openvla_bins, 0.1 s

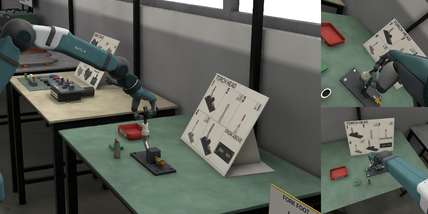R -56 49 1910, -1 96 26, 83 -14 53, 4, tips 18 35 104, 18 63 108, 6 44 69. Camera 693, 1 -97 -26

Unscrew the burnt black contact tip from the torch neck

128 128 128 128 128 128 0 128 131 127 129 124 127 128 128 128
